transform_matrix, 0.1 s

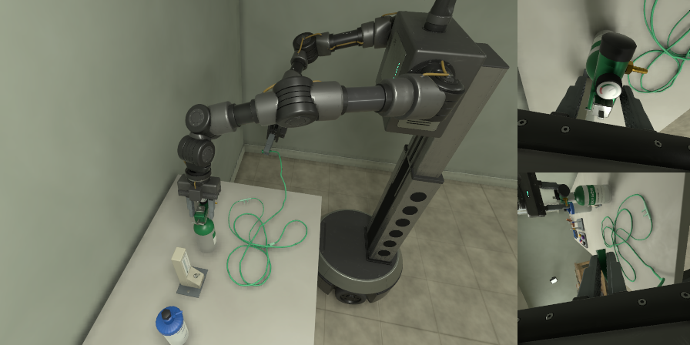R 516 203 170, 15 91 -38, 10 -40 -91, 10. L 655 526 170, -2 23 -97, -100 -6 1, 48. Camera 395 1014 861, 13 -70 -70, -98 -19 1
right matrix: 0.984 0.102 0.149 0.516 -0.097 -0.398 0.912 0.203 0.152 -0.912 -0.381 0.170; gripper: 0.010
left matrix: 0.055 -0.998 -0.019 0.655 -0.973 -0.057 0.226 0.526 -0.226 0.006 -0.974 0.170; gripper: 0.048

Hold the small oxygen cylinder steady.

right matrix: 0.984 0.101 0.149 0.516 -0.097 -0.398 0.912 0.202 0.152 -0.912 -0.382 0.170; gripper: 0.000
left matrix: 0.054 -0.998 -0.020 0.655 -0.972 -0.057 0.230 0.526 -0.230 0.007 -0.973 0.170; gripper: 0.010
